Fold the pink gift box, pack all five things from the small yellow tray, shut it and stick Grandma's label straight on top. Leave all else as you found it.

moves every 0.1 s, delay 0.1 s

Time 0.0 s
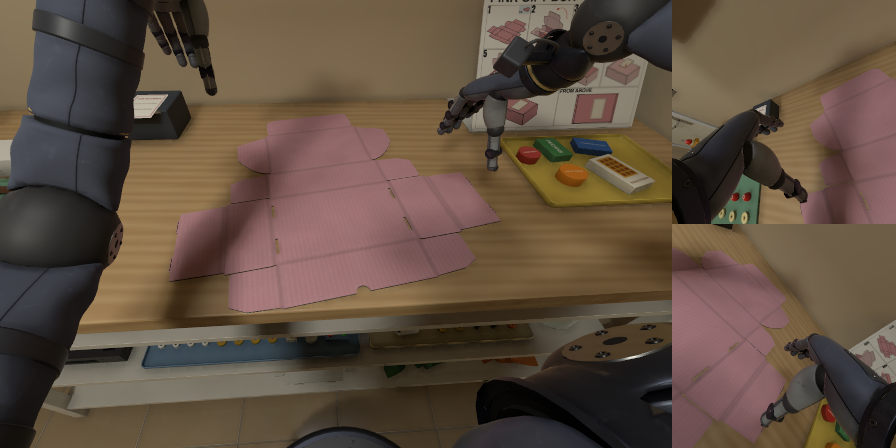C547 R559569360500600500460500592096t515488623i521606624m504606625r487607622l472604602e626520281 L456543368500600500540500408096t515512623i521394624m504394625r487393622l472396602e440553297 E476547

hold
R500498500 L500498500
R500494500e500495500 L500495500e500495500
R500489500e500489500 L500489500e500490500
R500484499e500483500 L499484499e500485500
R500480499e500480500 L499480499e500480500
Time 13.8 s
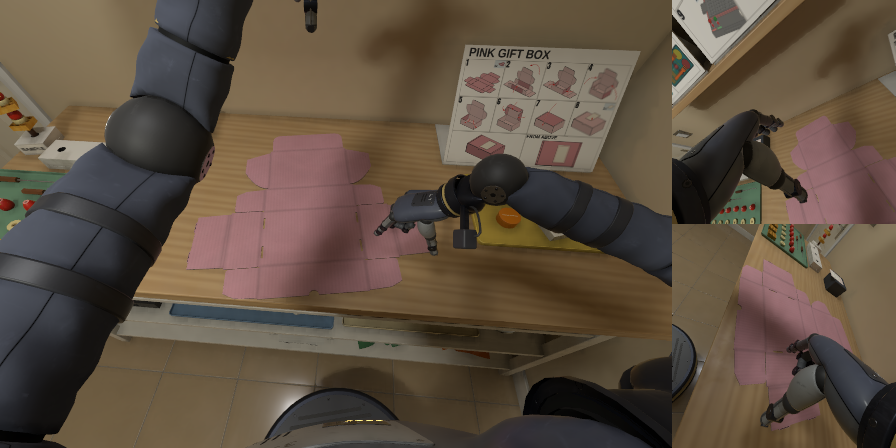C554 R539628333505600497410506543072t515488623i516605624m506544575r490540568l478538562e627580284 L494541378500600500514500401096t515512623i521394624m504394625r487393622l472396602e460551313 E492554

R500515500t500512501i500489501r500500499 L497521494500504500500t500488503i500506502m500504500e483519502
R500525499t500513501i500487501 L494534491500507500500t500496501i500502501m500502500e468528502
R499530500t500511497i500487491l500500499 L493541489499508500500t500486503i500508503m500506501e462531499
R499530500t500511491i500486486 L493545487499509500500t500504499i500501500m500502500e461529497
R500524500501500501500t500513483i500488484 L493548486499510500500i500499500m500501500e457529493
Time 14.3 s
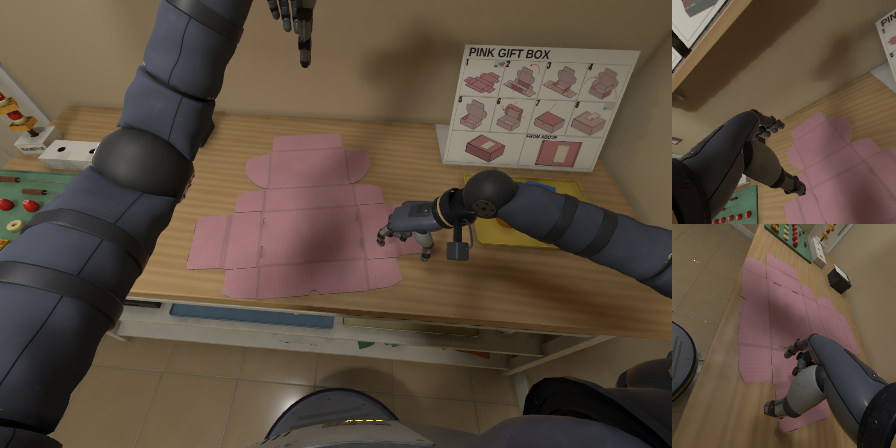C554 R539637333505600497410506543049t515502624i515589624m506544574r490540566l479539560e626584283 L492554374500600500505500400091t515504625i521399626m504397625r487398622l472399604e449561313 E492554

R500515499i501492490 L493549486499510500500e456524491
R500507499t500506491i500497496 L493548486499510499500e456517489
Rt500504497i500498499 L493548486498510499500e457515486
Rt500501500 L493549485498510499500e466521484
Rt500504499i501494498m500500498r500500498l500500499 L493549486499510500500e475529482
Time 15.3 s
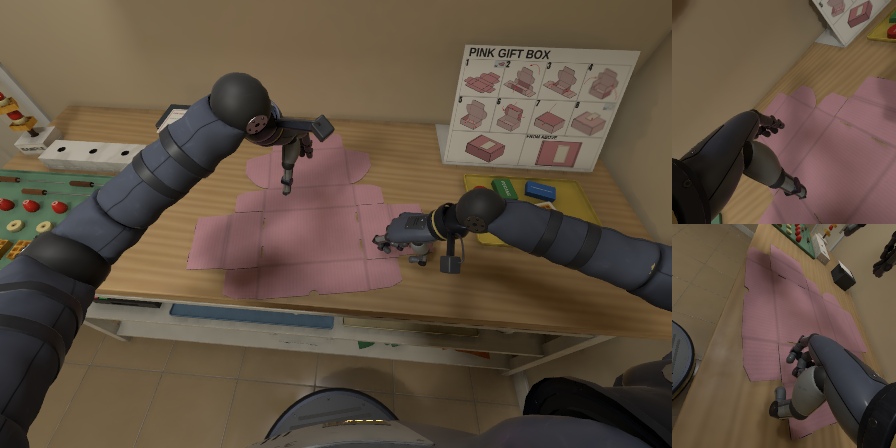C554 R539644333504600498410504543025t516519606i516574607m506543574r490540566l479539560e626586282 L485607359499600498469497405095t515508624i521398625m504398626r487398622l472399604e415590297 E492554

L493547486499509500500
L494544487499509500500
L495540489500508500500
L495535490500507500500
L496524493
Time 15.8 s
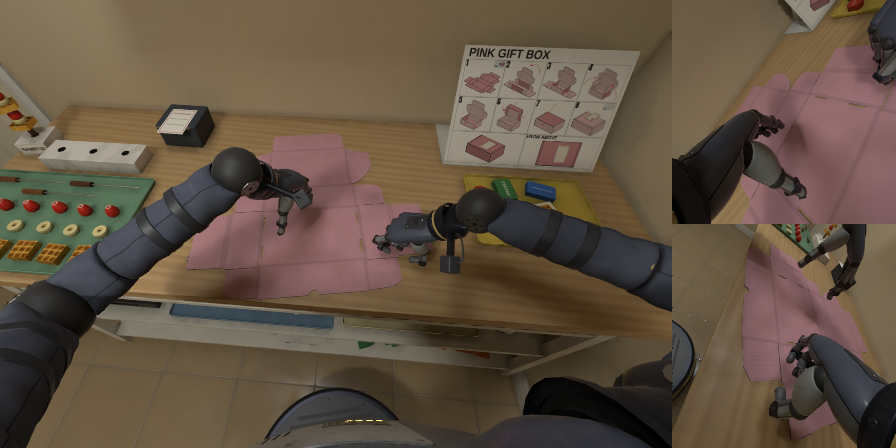C554 R539644333504600498410504543025t517519606i516575607m506543574r490540566l478539560e626586282 L481631352498600497453497412095t515508624i521398625m504398626r487398622l472399604e408601285 E492554

L498511497500502499500
hold
hold
hold
Ri503495502
Ri504492499
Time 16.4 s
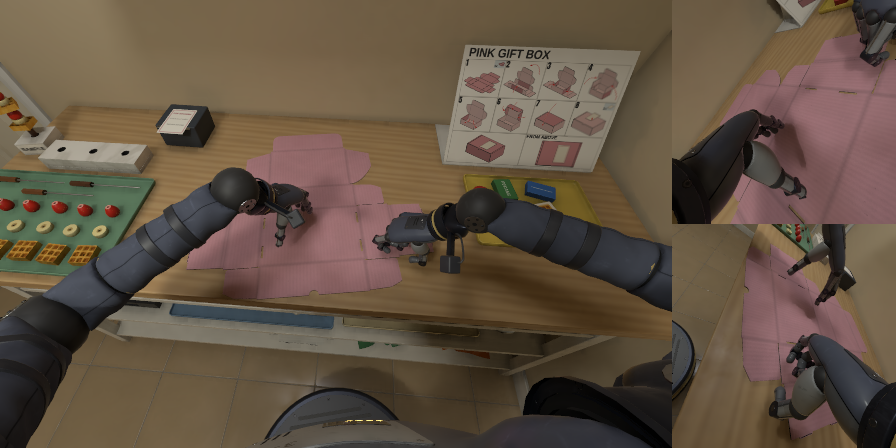C554 R539644333504600498410504543025t517519606i516575607m506543574r490540566l478539560e625586282 L480638351499600497449497414095t515508624i521398625m504398626r487398622l472399604e406603282 E492554

Ri504491497
Ri503491496
Ri502492495
Ri501492495
Ri500492495
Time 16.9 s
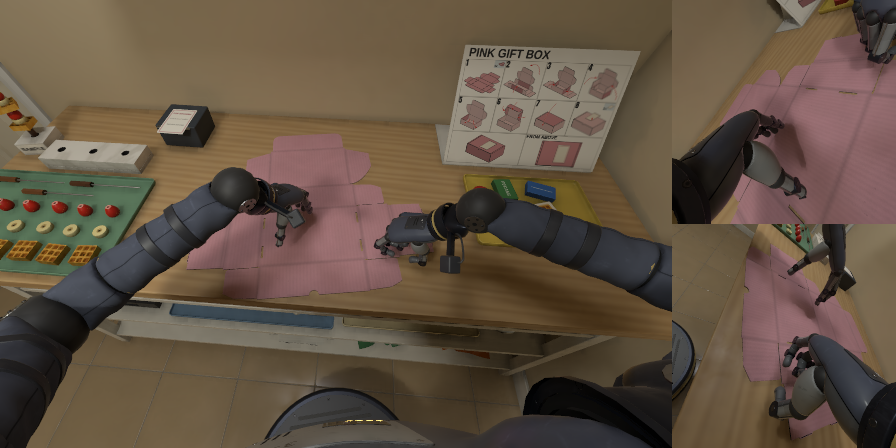C554 R539644333504600498410504543019t517519606i522562604m506543574r490540566l478539560e626586282 L480638351499600497449497414095t515508624i521398625m504398626r487398622l472399604e407603282 E492554

Ri500493494
Ri500493494
Ri499494494
Ri499495494
Ri498495493
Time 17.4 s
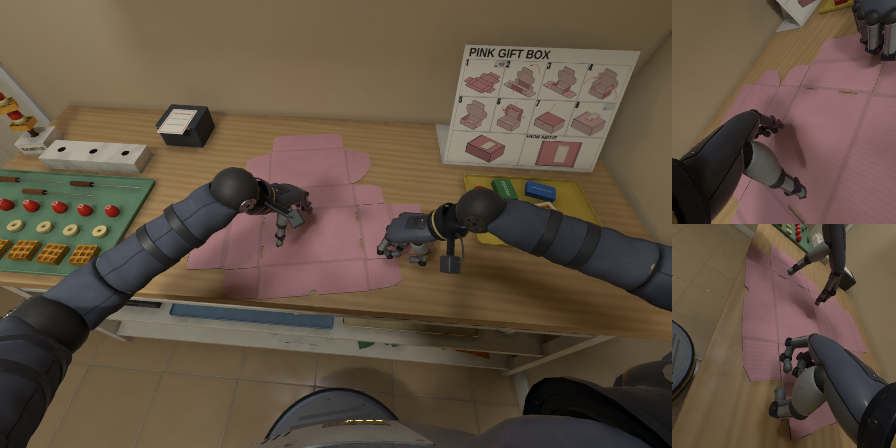C554 R539644333504600498410504543013t517519606i522550594m506543574r490540566l478539560e626586282 L480638351499600497449497414095t515508624i521398625m504398626r487398622l472399604e407603282 E492554

R500502500i499495493 L500502500
R500510503i500496493 L501513500
R500518506i500496493 L502525500
R500514505i500497493 L502527501
Ri500497494 L501522501
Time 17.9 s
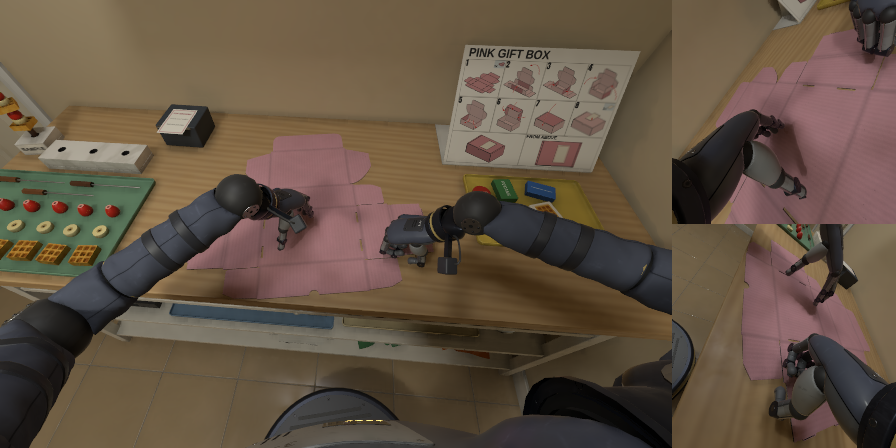C554 R539648334504600498410505543009t517519606i521543583m506543574r490540566l478539560e624588282 L481643351499600497449497414095t515508624i521398625m504398626r487398622l472399604e408605281 E492554

Ri500496495 L500517500
Ri500496496 L499517498499500501500
Ri499496496 L499517498m500498501
Ri499497496 Lm500498502
hold
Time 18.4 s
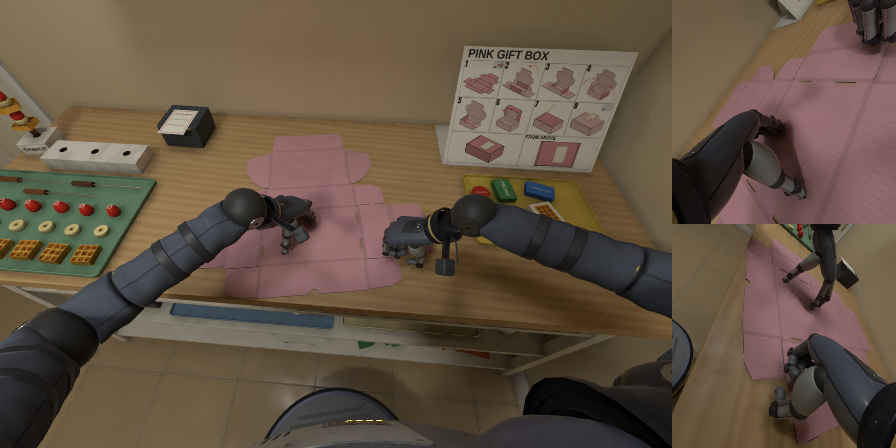C554 R539650335504600498410504543006t517519606i520537575m506543574r490540566l478539560e624589283 L482648353500600501449501414095t515509624i521398625m504400624r487398622l472399604e409607280 E492554

L498515498m501496503
Ri500499499
Lt500498501m501495503
R500501503
R500502505 Lm501494502
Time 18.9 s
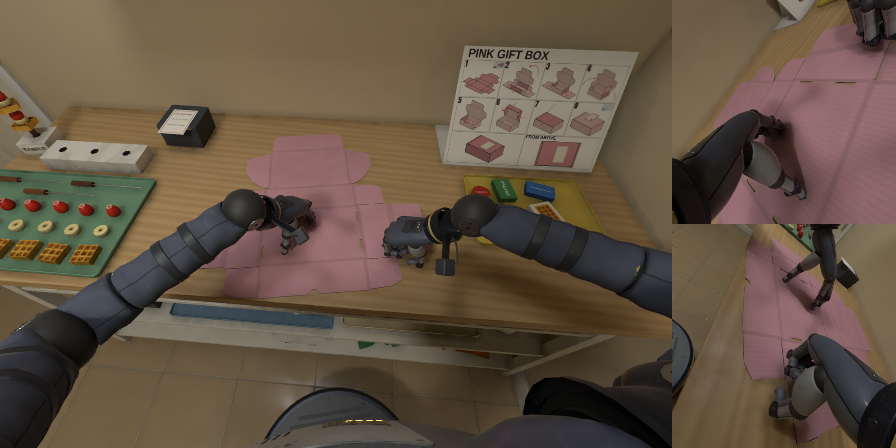C554 R539650335504600498410504543005t517519606i520535572m506543574r490540566l478539560e624589283 L482648353500600502449502414095t515509624i521398626m504400625r487398622l472399604e408607279 E492554

hold
Lm501493502
hold
Lm501492501
R500503502 Lm501492501
R498508503 L499518499495500502500m501492501
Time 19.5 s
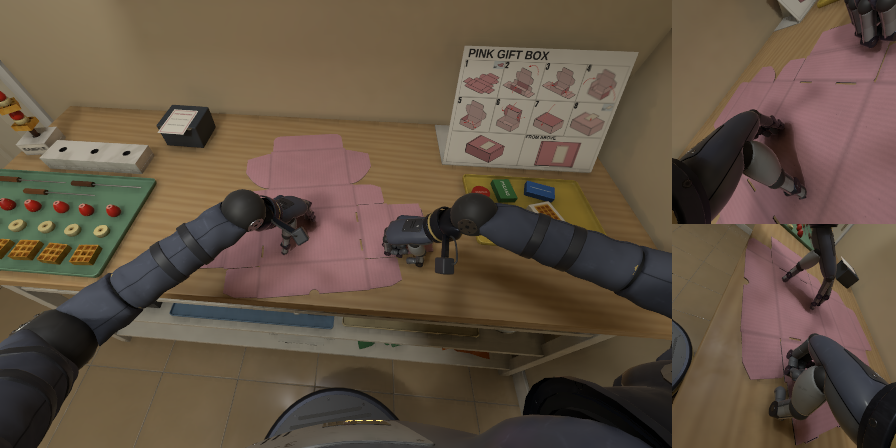C554 R539650336504600498410504543005t517519606i520535572m506543574r490540566l478539560e624589284 L482648353500600502449502414094t515508624i521398626m504400625r487398622l472399604e408607279 E492554

R497512503 L499519499m501491501
R498512503 L498519499495500502500
R499510503
R497506503 Lt501498501m501490501
R495505502 Lm501490500
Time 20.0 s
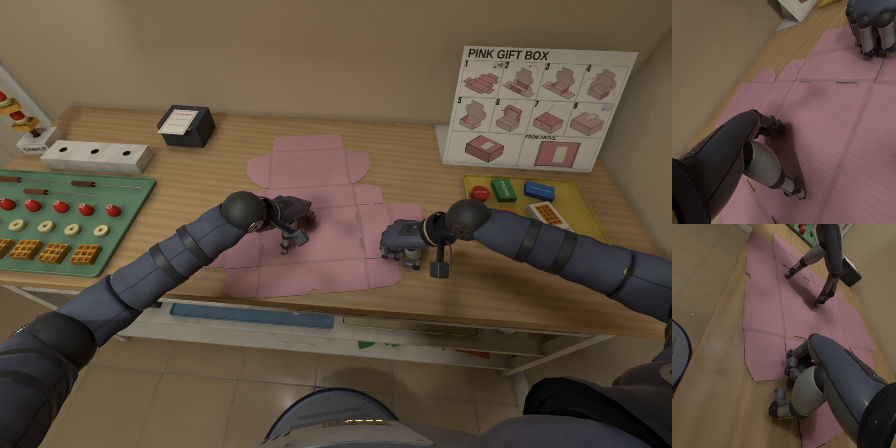C553 R538654336504600499410504543005t517519606i520535572m506543574r490540566l478539560e622591284 L482648353501600503450503414094t515508624i521398626m504400626r487398622l472399604e408608279 E492554

R493505502 L499519499m501489500
R492504502
R492504502
R494504502499500500500 Lm501489500
R495504502 Lm501488500
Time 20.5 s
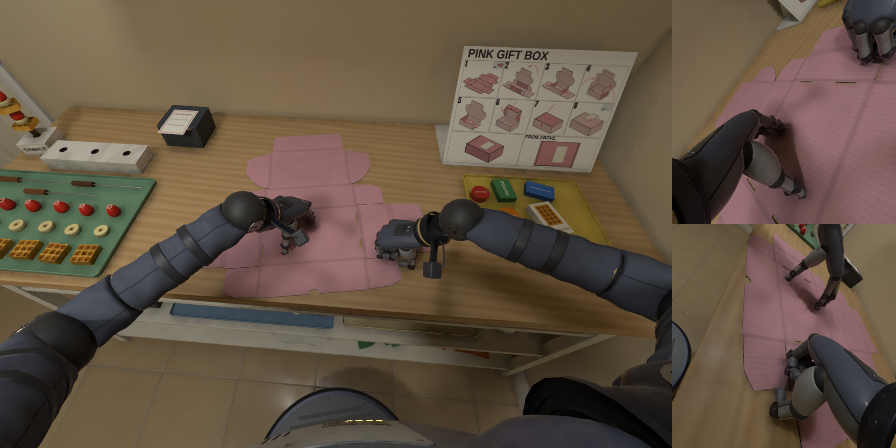C553 R535654336505600499410505543006t516518606i520535572m506543574r490540566l478539560e621593285 L482648353500600503450503414094t514508624i521398626m504399626r487398622l472399604e408608279 E492554

hold
Lt502499500m501488499
hold
R497503502 Lm501487499
R497501502 Lt503498501
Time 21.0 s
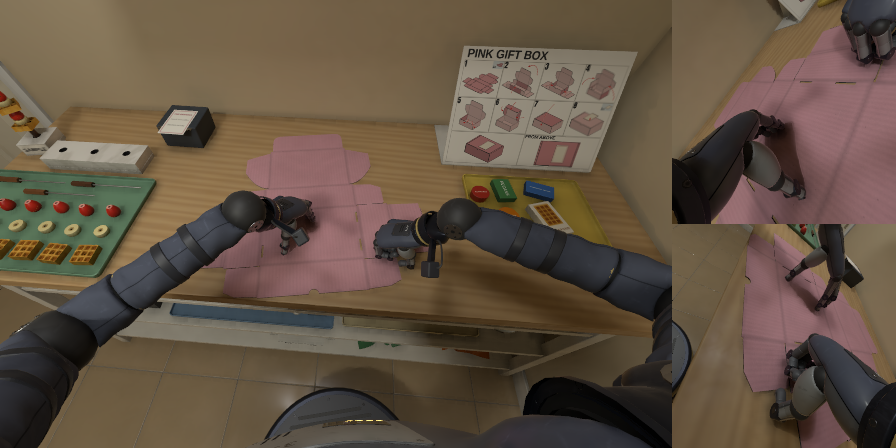C553 R535653336505600498410505543007t515517607i520535572m506543574r490540566l478539560e620593286 L481648353500600503450502414096t514509624i521398626m504396625r487398622l472399604e408608279 E492554

R497498502 Lm501491500
R496495502
R495492502 Lt503498501m501493501
R494489501
R492487501 Lt504497501m501494501
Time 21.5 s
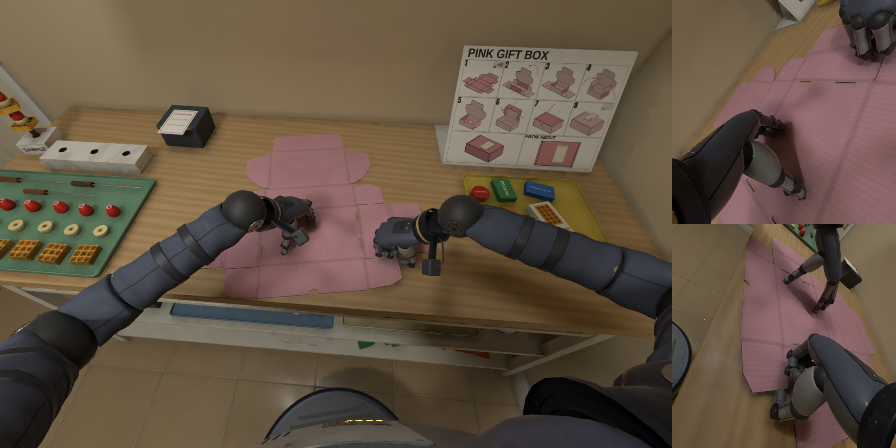C554 R534651336505600498410505543007t515517607i520535572m506543574r490540566l478539560e620592286 L481648353500600503450502414096t514509624i521398626m504395625r487398622l472399604e408608279 E492554

R489484501 Lm500495501
R483481501 Lt502496501i500501500m500499501
R478480500t502503499 Lt501492502i500503501m500503501
R473483500 L497518499495500501500t501489503i500504501m500504501
R470488500 L497518499t501491502
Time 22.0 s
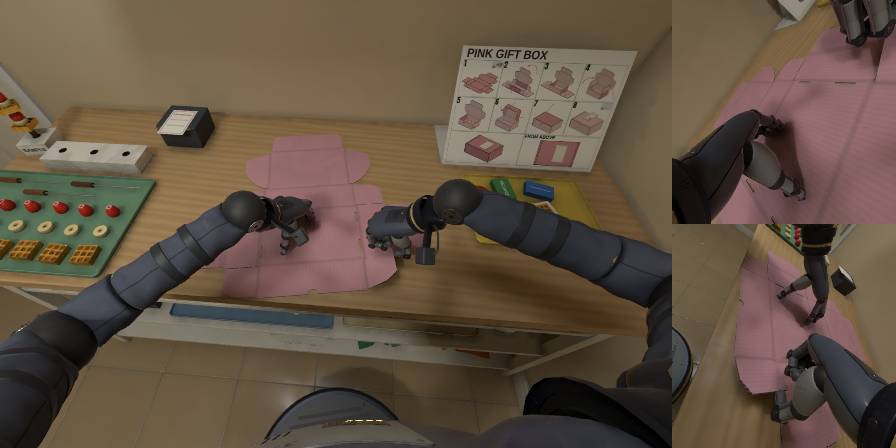C554 R528640335505600498410505543009t513516608i520535572m506543574r490540566l478539560e618592289 L481648353500600503450502414096t513509624i521399626m504395624r487398622l472399604e407608279 E492554

R467494500 Lt502492502
R466503499 Lt502493502i500502500
R469513500 Lt502494502i500501500
R474521501 Lt502495502
R478524501 Lm500504501
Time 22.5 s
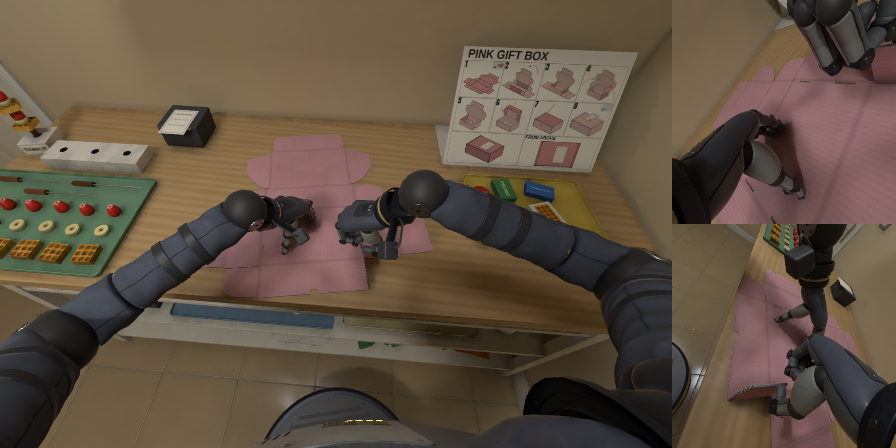C553 R513636334505600498410505543002t518522605i520535572m506543574r490540566l478539560e608597298 L482648353501600502449502414096t514508624i521400626m504394624r487398622l472399604e409608280 E492554

R479520501 Lt501495501
R480517500 Lt501496501
R482519500 Li500499500
R486521501 Lt501496501
R490519501 Lt501497501
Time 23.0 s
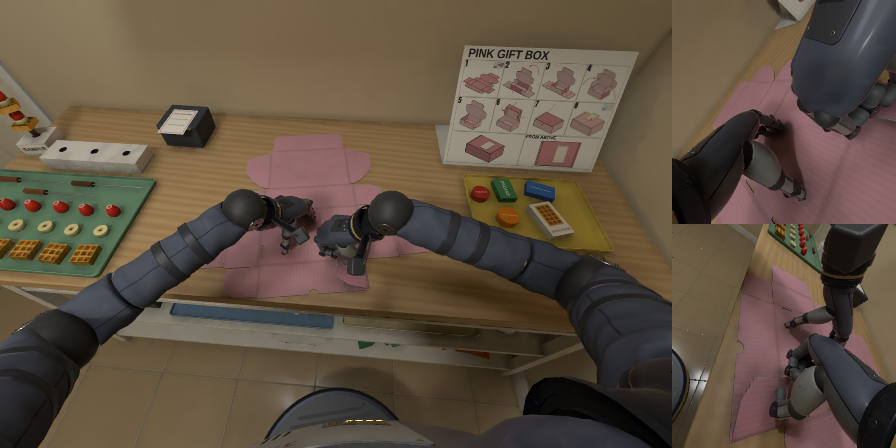C554 R503647333505600498410505543005t516519606i520535572m506543574r490540566l478539560e598604298 L482648353501600502449502414096t514509624i521400626m504395624r487398622l472399604e408607279 E492554

R495511502 Li500499500
Lt501497501
hold
R500502502
Lt501495502
R500501502 Li500500499
R500488502 Lt501494502i500501500m500504502
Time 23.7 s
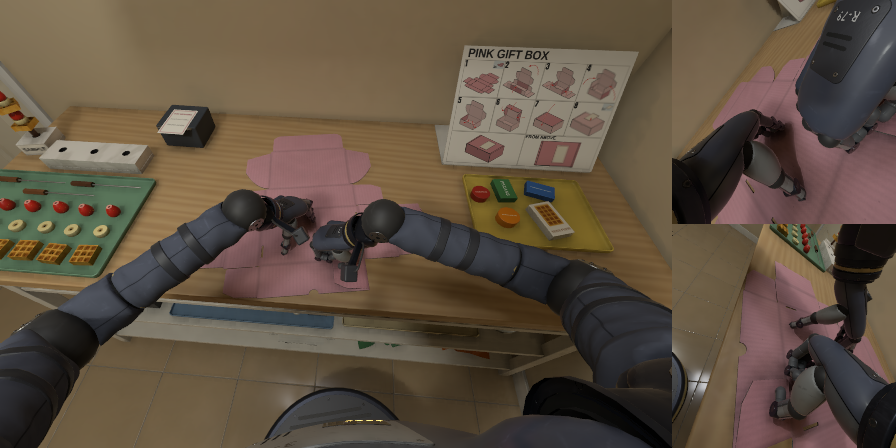C554 R501651333504600498410505543005t516519606i520535572m506543574r490540566l478539560e596606298 L482648353501600502449502414096t514509624i521400626m504395624r487398622l472399604e408607279 E492554

R501472503 Lt501493502
R508463512500501500500 Lt501495502i500500501m500503502
R516463523 Lt501496501
R523473534
R528485541 Lt501493502i500501500m500504502
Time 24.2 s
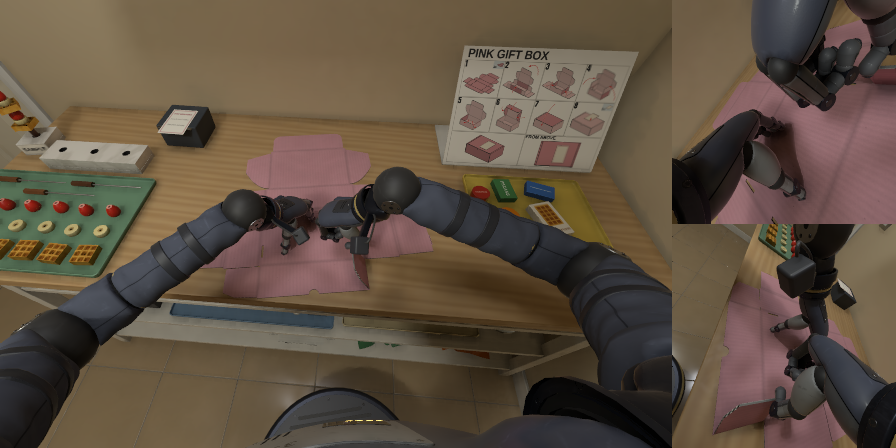C554 R506634339504600499410504544005t516519606i520535572m506543574r490540566l478539560e598601302 L482648353501600502449502414096t514509624i521401626m504395624r487398622l472399604e408608279 E492554

R529498545 Lt501493502
R528508548 Lt501494502i500499500
R527513549 Lt501492502i500499500
R526515548 Lt501489502i500501500m500505501
R525516547 Lt501490502
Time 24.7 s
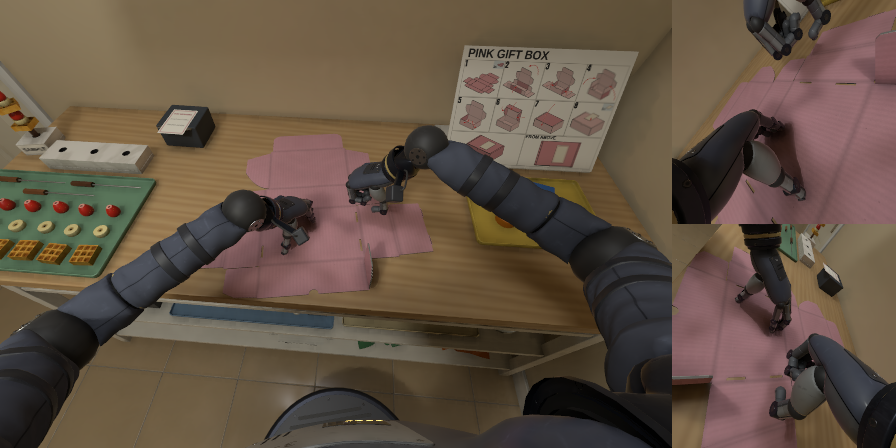C554 R521635363504600498410505544005t516519606i520535572m506543574r490540566l478539560e602594304 L482648353501600502449502414096t514509624i521401626m504395624r487398622l472399604e408608279 E492554

R525516547
R523520546 Lt502492502i500501500m500504502
R519525545 Lt502494502
R511529536 Lt501495502i501500500
R503530525 Lt501496501i500499500m500503502
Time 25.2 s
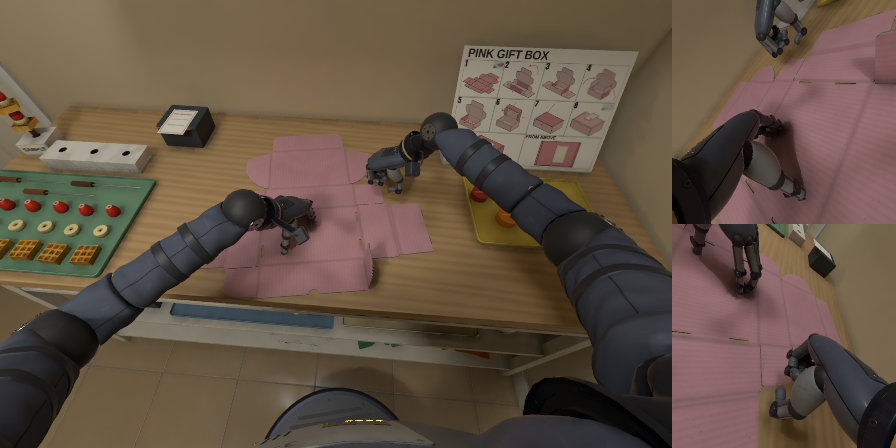C554 R533646386504600498410505544005t516519606i520535572m506543574r490540566l478539560e594593310 L482648353501600502449502414096t514509624i521400626m504395624r487398622l472399604e408607279 E492554

R499525513
R498516506 Lt501497501
R498509502
R496505501
R494504501
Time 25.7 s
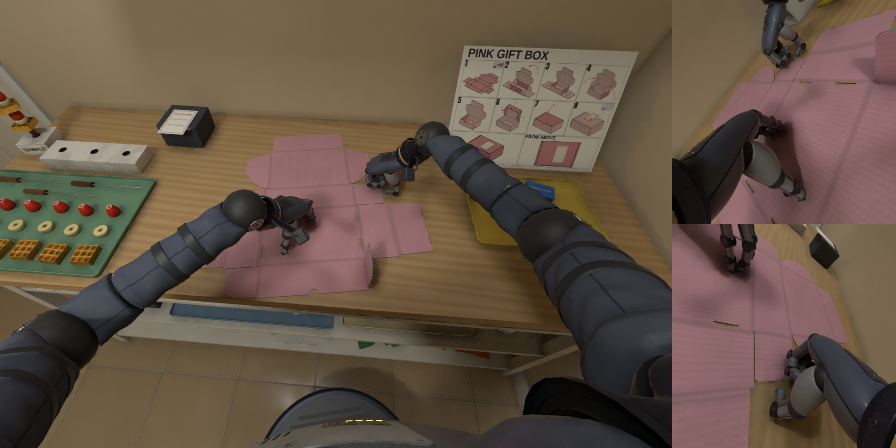C554 R533654391504600498410505544005t516519606i520535572m506543574r490540566l478539560e586595313 L482648353501600502449502414096t514510624i521400626m504395624r487398622l472399604e408608279 E492554

R492504501 Lt501494502i500501500m500504502
R491504501
R492504501 Lt501495502
R494504501
Lt502496501i501500500
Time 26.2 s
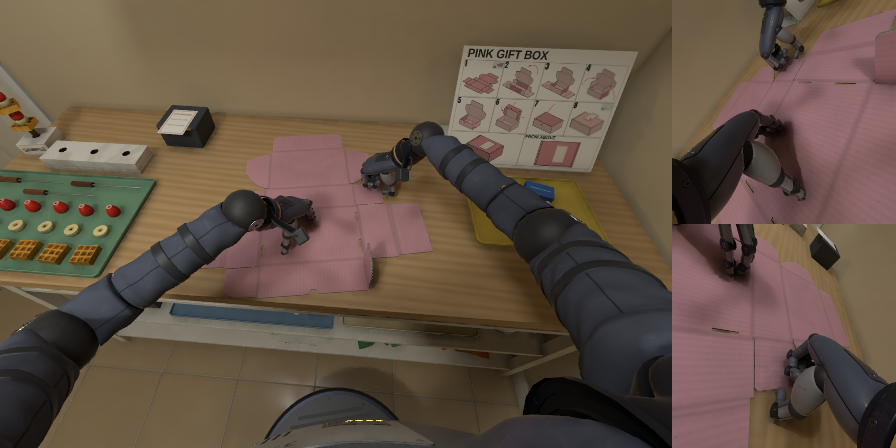C554 R530653391505600498410505544006t515518607i520535572m506543574r490540566l478539560e584595314 L482648353500600502449502414096t513509624i520400626m503395624r487398622l472399604e408608279 E492554

R495504501 Lm501503502
Lt502497501i500499500
R495503501 Li500499500
R496502501 Lt501498501
R496500501e502497502
R496497501 Lt502497501
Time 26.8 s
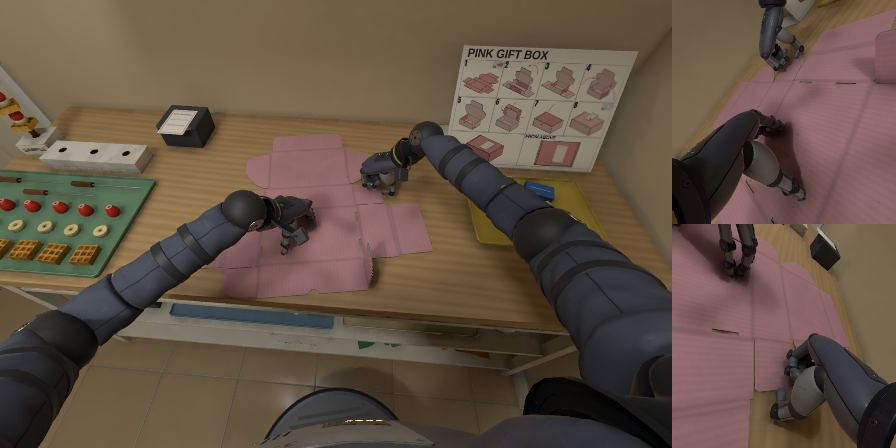C554 R530653390505600498410505544006t514518607i520535572m506543574r490540566l478539560e584595313 L482648353500600502449502414096t513510624i521400626m504395624r487398622l472399604e408608279 E492554

R495493501
R494490501
R492488501
R490486501
R485484501 Lt501497501
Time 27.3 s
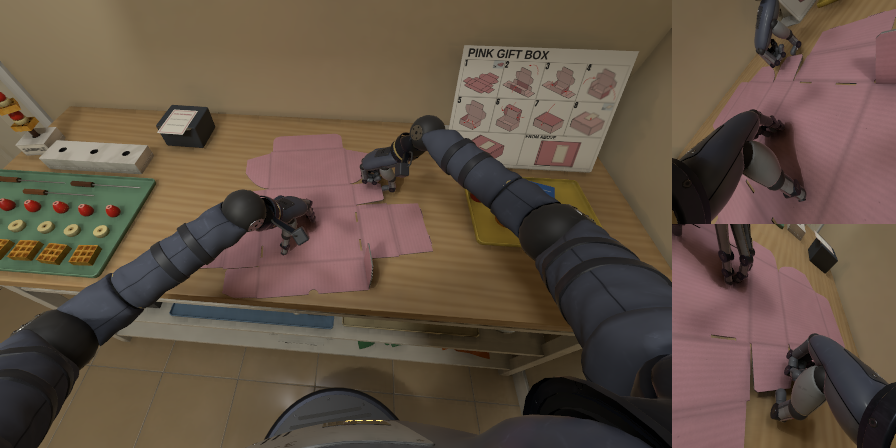C554 R529649390505600499410505544007t514517608i520535572m506543574r490540566l478539560e586593314 L482648353500600502449502414096t514510623i521400626m504395624r487398622l472399604e408608279 E492554

R479481500
R474482499
R470486499
R467492499
R466499499
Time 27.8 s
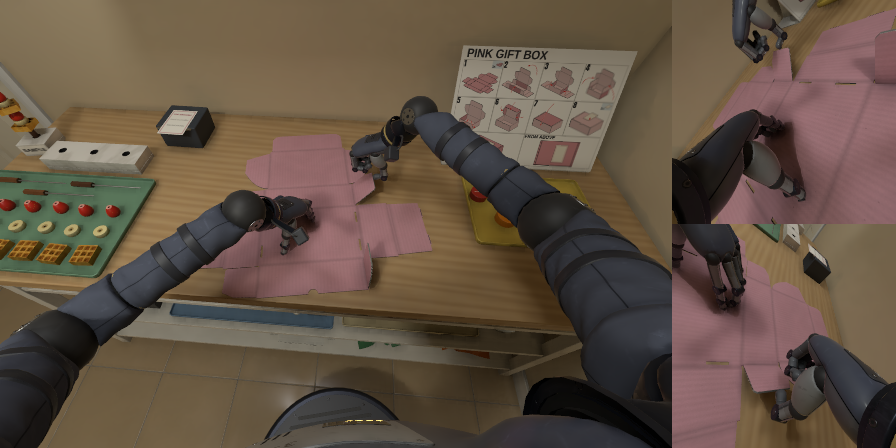C553 R521638390504600499410505544007t514517607i520535572m506543574r490540566l478539560e584590317 L481648353500600502450502414096t513510624i521400626m504395624r487398622l472399604e408608280 E492554

R468509499 Lt502497501
R472518499
R476523500 Lt501497501
R480525500 Lt501496501
R480518501
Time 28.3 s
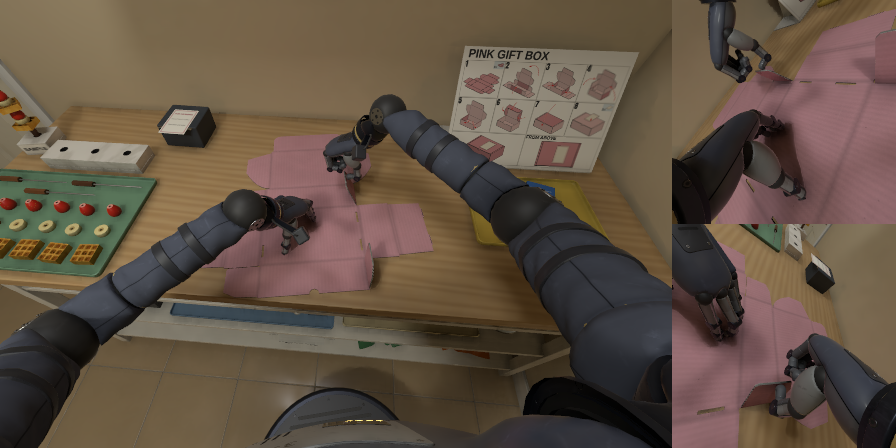C554 R506639389505600498410506544004t516520606i520535572m506543574r490540566l478539560e574590319 L482648353501600502449502414096t514509624i521399626m504395624r487398622l472399604e409608280 E492554

R481518500 Lt501492502i500501500m500504502
R484521501 Lt501494502
R487523501 Lt501495501m500504501
R492517501 Lt501496501i500499500
Li500499500m500503502
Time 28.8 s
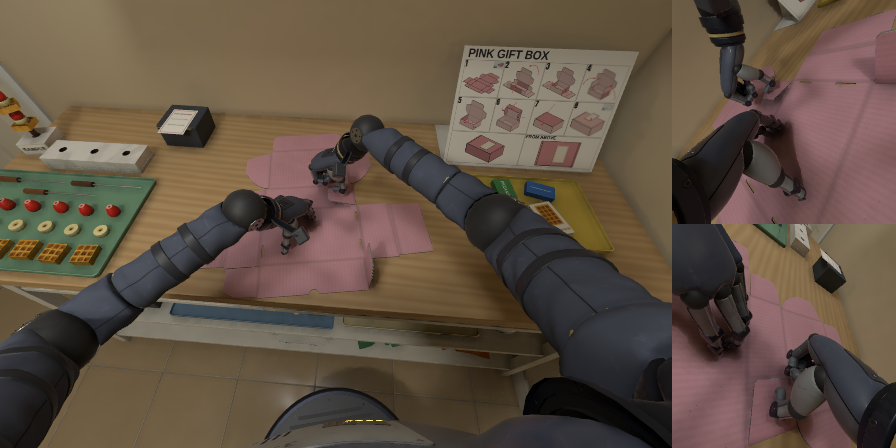C554 R497649388504600498410505544005t516519606i520535572m506543574r490540566l478539560e566594319 L482648353501600502449502414096t514509624i521400626m504395624r487398622l472399604e408608279 E492554

Lt501497501
hold
hold
hold
R500503503
R500504503
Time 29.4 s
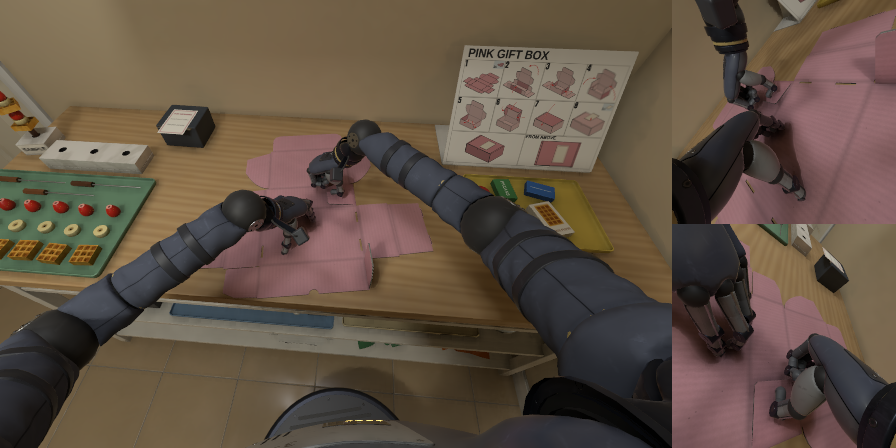C554 R496650388504600498410505544005t516519606i520535572m506543574r490540566l478539560e565594318 L482648353501600502449502414096t514509623i521400626m504395624r487398622l472399604e408608279 E492554

hold
hold
hold
R501487500e509494503
R503472497e517490504 Lt501497501
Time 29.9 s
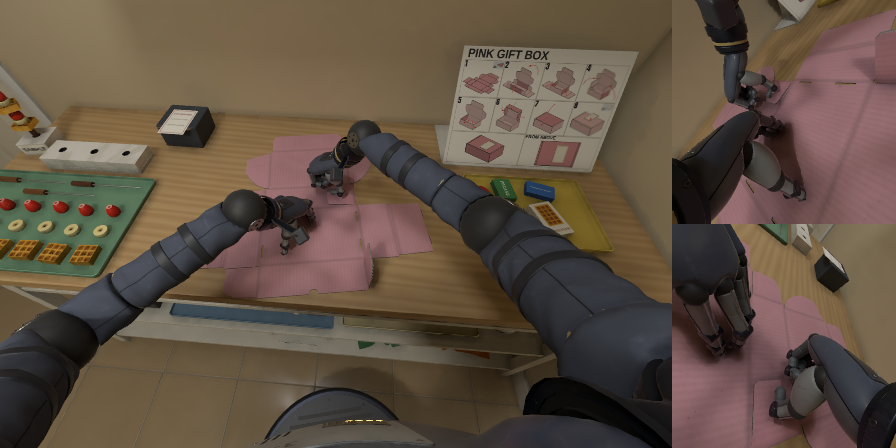C554 R496651388504600498410505544005t516519606i520535572m506543574r490540566l478539560e564594319 L482648353500600502449502414096t514510623i521400626m504395624r487398622l472399604e408608279 E492554

R510464490
R519466482
R529473476
R536483473
R542494476
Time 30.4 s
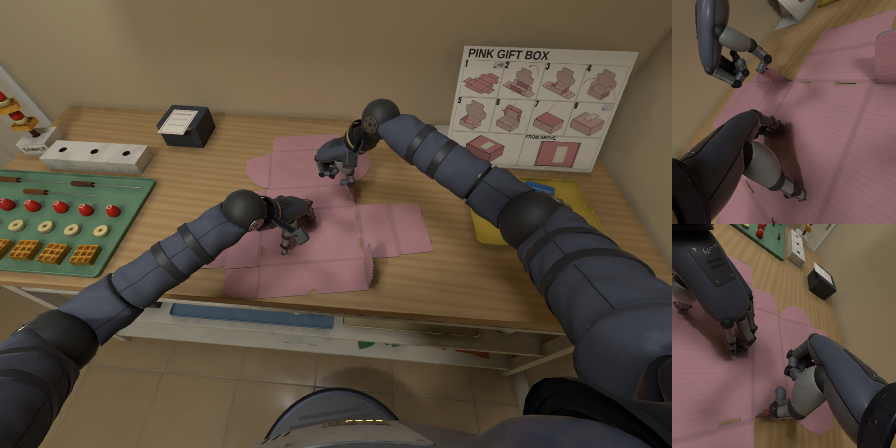C554 R504633379504600499410504544005t516519606i520535572m506543574r490540566l478539560e581591317 L482648353501600502449502414096t514510623i521400626m504395624r487398622l472399604e408608279 E492554

R546500481
R549504484
R549506486
R549506486
R549507486e537489473
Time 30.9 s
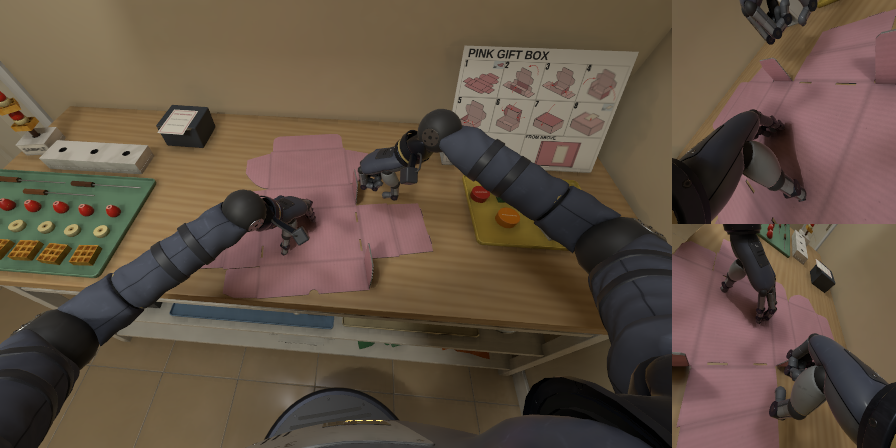C554 R529632368504600499410504544005t516519606i520535572m506543574r490540566l478539560e605591304 L482648353501600502449502414096t514510623i521400626m504395624r487398622l472399604e408608279 E492554

R548511488e534488473
R545518490
R538529495
R529539499
R518540502
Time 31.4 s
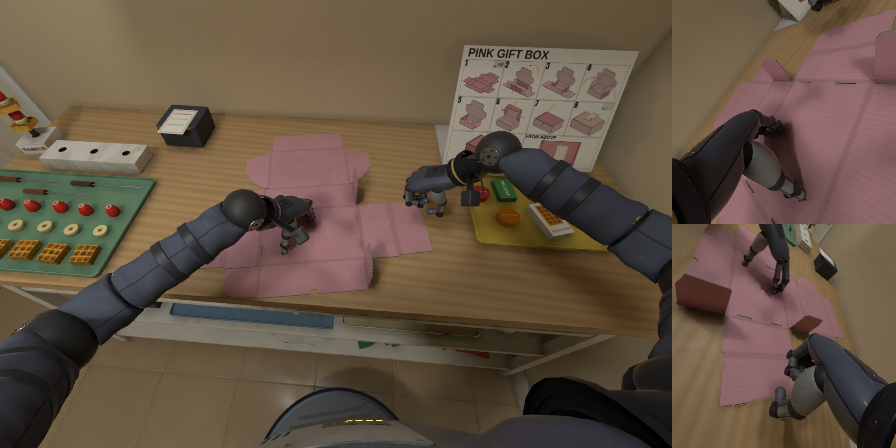C554 R554639361504600499410504544005t516519606i520535572m506543574r490540566l478539560e621586290 L482648353501600502449502414096t514510623i521400626m504395624r487398622l472399604e408607279 E492554

R509534503
R502523502
R499514502
R497507502
R495506501
